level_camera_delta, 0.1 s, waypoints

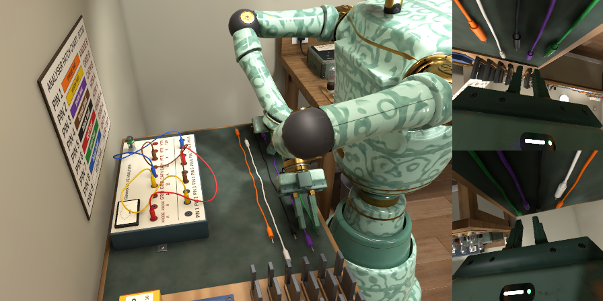R 94 648 1071, -11 61 78, -99 1 -15, 21. L 157 650 633, 11 62 -78, 99 1 14, 21. Base. Camera 699, -3 56 82, 100 6 0

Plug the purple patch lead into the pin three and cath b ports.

R496534508 L500534494500500500499 B500500500
